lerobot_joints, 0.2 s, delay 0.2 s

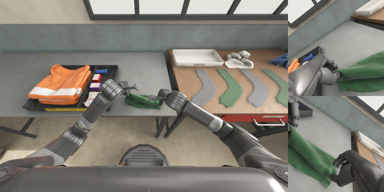R joints 34 34 -53 125 14 -89 66, 421 -100 36, 6 12 -99, 100 -5 5, 26, tips 15 26 124, 21 67 125, 4 67 125, -13 66 121, -28 68 109. L joints 29 21 -36 122 10 -96 48, 452 102 68, 6 -11 -99, -100 -7 -5, 0, tips 15 -45 122, 21 -58 126, 4 -52 124, -13 -50 122, -27 -52 110. Torso joints 283. Base. Head 0 52. Camera 90 0 563, 58 0 -82, 0 -100 0
{"right_j1.pos": 33.6, "right_j2.pos": 33.8, "right_j3.pos": -52.6, "right_j4.pos": 125.4, "right_j5.pos": 13.7, "right_j6.pos": -88.9, "right_j7.pos": 65.8, "right_grip.pos": 27, "right_thumb_x.pos": 15.2, "right_thumb_y.pos": 26.2, "right_thumb_z.pos": 124.3, "right_index_x.pos": 21.1, "right_index_y.pos": 67.2, "right_index_z.pos": 125.3, "right_middle_x.pos": 4.0, "right_middle_y.pos": 67.4, "right_middle_z.pos": 125.4, "right_ring_x.pos": -12.8, "right_ring_y.pos": 65.8, "right_ring_z.pos": 121.3, "right_little_x.pos": -27.6, "right_little_y.pos": 67.9, "right_little_z.pos": 109.2, "left_j1.pos": 28.6, "left_j2.pos": 20.7, "left_j3.pos": -35.6, "left_j4.pos": 121.9, "left_j5.pos": 9.9, "left_j6.pos": -96.1, "left_j7.pos": 48.5, "left_grip.pos": 0, "left_thumb_x.pos": 15.4, "left_thumb_y.pos": -44.5, "left_thumb_z.pos": 122.3, "left_index_x.pos": 20.7, "left_index_y.pos": -58.1, "left_index_z.pos": 125.6, "left_middle_x.pos": 3.7, "left_middle_y.pos": -52.0, "left_middle_z.pos": 124.0, "left_ring_x.pos": -12.7, "left_ring_y.pos": -50.2, "left_ring_z.pos": 121.7, "left_little_x.pos": -27.1, "left_little_y.pos": -51.5, "left_little_z.pos": 109.6, "t1.pos": 282.8, "forward.pos": 0.0, "left.pos": 0.0, "turn_left.pos": 0.0, "pan.pos": 0.1, "tilt.pos": 52.0}

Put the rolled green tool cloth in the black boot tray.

{"right_j1.pos": 34.0, "right_j2.pos": 33.9, "right_j3.pos": -52.2, "right_j4.pos": 125.8, "right_j5.pos": 14.2, "right_j6.pos": -89.4, "right_j7.pos": 65.6, "right_grip.pos": 45, "right_thumb_x.pos": 15.2, "right_thumb_y.pos": 15.8, "right_thumb_z.pos": 124.4, "right_index_x.pos": 21.2, "right_index_y.pos": 77.3, "right_index_z.pos": 125.5, "right_middle_x.pos": 4.0, "right_middle_y.pos": 77.4, "right_middle_z.pos": 125.2, "right_ring_x.pos": -12.7, "right_ring_y.pos": 78.4, "right_ring_z.pos": 121.6, "right_little_x.pos": -27.7, "right_little_y.pos": 80.1, "right_little_z.pos": 109.3, "left_j1.pos": 28.4, "left_j2.pos": 20.8, "left_j3.pos": -35.3, "left_j4.pos": 122.1, "left_j5.pos": 9.8, "left_j6.pos": -95.5, "left_j7.pos": 48.6, "left_grip.pos": 0, "left_thumb_x.pos": 21.4, "left_thumb_y.pos": -82.2, "left_thumb_z.pos": 97.3, "left_index_x.pos": 19.9, "left_index_y.pos": -32.4, "left_index_z.pos": 112.9, "left_middle_x.pos": 4.7, "left_middle_y.pos": -42.3, "left_middle_z.pos": 118.9, "left_ring_x.pos": -12.7, "left_ring_y.pos": -50.1, "left_ring_z.pos": 121.7, "left_little_x.pos": -27.0, "left_little_y.pos": -51.5, "left_little_z.pos": 109.6, "t1.pos": 282.8, "forward.pos": 0.0, "left.pos": 0.0, "turn_left.pos": 0.0, "pan.pos": 0.1, "tilt.pos": 52.0}
